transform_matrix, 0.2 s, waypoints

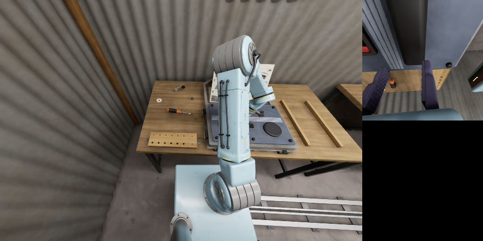R 425 -148 156, -5 27 -96, -99 -17 0, 52. Base. Head 0 55. Camera 11 184 741, 57 0 -82, 0 -100 0
matrix: 0.165 -0.985 -0.046 0.425 -0.948 -0.172 0.268 -0.148 -0.272 -0.001 -0.962 0.156; gripper: 0.052
base: 0.000 0.000 0.000
head: 0.000 0.961

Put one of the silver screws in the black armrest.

matrix: 0.484 -0.863 -0.147 0.443 -0.828 -0.506 0.242 -0.111 -0.283 0.005 -0.959 0.163
